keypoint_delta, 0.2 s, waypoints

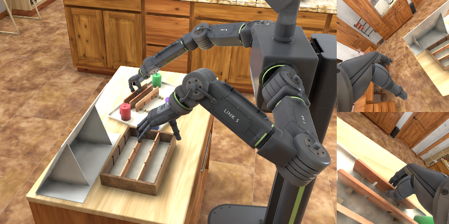R -160 1005 1616, 0 100 0, -86 0 51, 13, tips 12 21 105, 18 46 105, 3 47 105, -8 34 55, -18 33 50. L -15 617 770, 0 100 -1, 100 0 -9, 81, tips 13 10 103, 18 -89 104, 3 -90 105, -11 -90 102, -24 -88 86. Base. Camera 1809, 1 57 82, 100 -1 0

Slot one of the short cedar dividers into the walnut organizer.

R501500500503500497495500502t500500500i499500500m500500500r500500500l500500499 L500500500 B500500500
